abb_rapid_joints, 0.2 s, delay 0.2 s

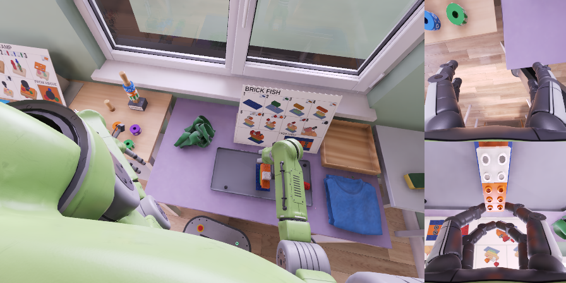R joints -15 -22 49 64 26 -86 -65, 491 -87 91, 30 9 -95, -26 97 1, 25, tips 18 -20 146, 18 21 147, -18 7 142, -18 -5 142. L joints 58 -48 76 76 48 -131 80, 233 445 197, 0 0 -100, 0 -100 0, 126, tips 18 74 147, 18 -74 147, -18 -74 147, -18 74 147. Torso joints 827. Base. Camera 89 23 895, 44 16 -89, 35 -94 0
T_ROB_R: MoveAbsJ [-14.6,-22.4,48.5,64.3,25.7,-86.1,-65.4], vmax, fine, tool0;
T_ROB_R: g_MoveTo 25.3;
T_ROB_R: Set_thumb [18.0,-20.4,146.4];
T_ROB_R: Set_index [18.4,20.9,146.5];
T_ROB_R: Set_middle [-18.4,6.5,141.9];
T_ROB_R: Set_ring [-18.4,-4.7,141.8];
T_ROB_L: MoveAbsJ [58.2,-47.9,75.9,76.1,47.7,-131.1,79.5], vmax, fine, tool0;
T_ROB_L: g_MoveTo 126.1;
T_ROB_L: Set_thumb [18.4,74.0,146.6];
T_ROB_L: Set_index [18.4,-74.1,146.5];
T_ROB_L: Set_middle [-18.4,-74.1,146.5];
T_ROB_L: Set_ring [-18.4,74.1,146.5];
Set_torso [827.5];
Set_base [0.0,0.0,0.0];

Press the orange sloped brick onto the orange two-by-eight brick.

T_ROB_R: MoveAbsJ [-15.4,-24.3,47.3,66.5,22.5,-81.3,-66.4], vmax, fine, tool0;
T_ROB_R: g_MoveTo 10.3;
T_ROB_R: Set_thumb [18.1,-1.4,139.4];
T_ROB_R: Set_index [17.9,-6.5,135.6];
T_ROB_R: Set_middle [-18.4,-4.4,136.8];
T_ROB_R: Set_ring [-18.4,5.7,136.7];
T_ROB_L: MoveAbsJ [58.0,-47.8,76.0,75.9,47.8,-131.2,79.8], vmax, fine, tool0;
Set_base [0.0,-0.2,0.0];
